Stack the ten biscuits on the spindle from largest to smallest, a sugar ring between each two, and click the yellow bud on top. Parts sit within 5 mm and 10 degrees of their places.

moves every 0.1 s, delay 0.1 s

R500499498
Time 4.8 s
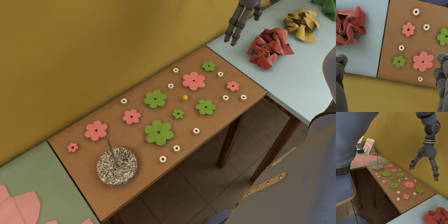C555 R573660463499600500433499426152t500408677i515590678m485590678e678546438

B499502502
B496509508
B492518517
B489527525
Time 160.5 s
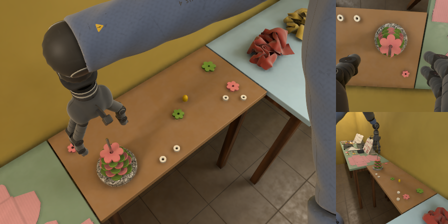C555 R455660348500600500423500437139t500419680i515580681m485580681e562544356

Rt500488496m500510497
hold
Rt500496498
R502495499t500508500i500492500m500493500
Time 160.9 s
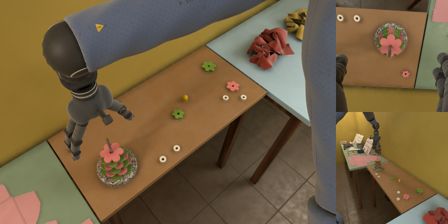C555 R455660348500600500423500437152t500408676i515591678m485590678e562544356

R503491499t500513500i500488500m500489500
R508488500500499500500t500512500m500489500
R516489502500498500500t500509499i500490499m500490499
R524495503500496500500t500507499i500490499m500490499
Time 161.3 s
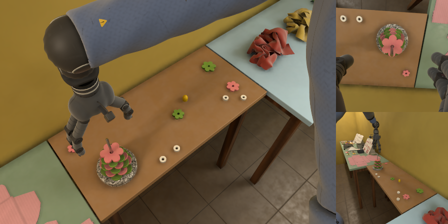C555 R458657348500600500424500436134t500421677i515578679m485577679e567543356

R530504504500494500500t500506500i500489500m500489500
R530513505500493500500t500506500i500489500m500489500
R527520505499492500500t500507500i500488500m500488500
R524523503499492500500t500507500i500488500m500489500
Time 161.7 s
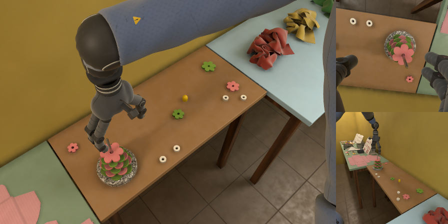C555 R470662351499600499431498428112t500429677i515564678m485564678e578548361

R521526502500492500500t500508500i500488500m500488500
R519528502500492500500t500508500i500488500m500488500
R518529502500492500500t500509500i500488498m500488498e509517512
R517530502500492500500t500509500i500488492m500488492
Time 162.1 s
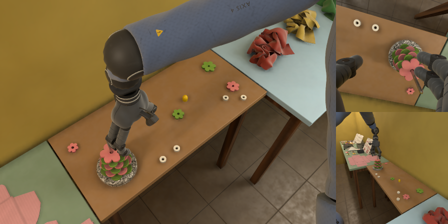C555 R479675352499600498440498420089t500439677i515550678m485550678e584556366

R516529501500492500500t500509500i500488487m500488487
R516530501499492500500t500509500i500488484m500488484
R516529502499492500500t500510497i500489489m500489489
R516529502500492501500t500512490i500489494m500489494
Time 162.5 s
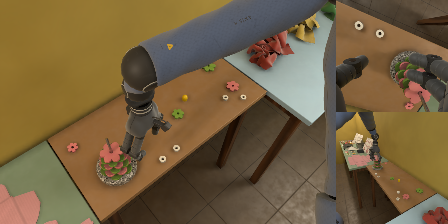C555 R485689354499600497450497413062t500450676i515534662m485534662e588564371

R516529502500491501500t500512486i500491498m500491498
R516530501500491500500t500512485i500494499m500494499
R515530502500492500500t500510490i500497500m500497500
R514530501500493501500t500508495
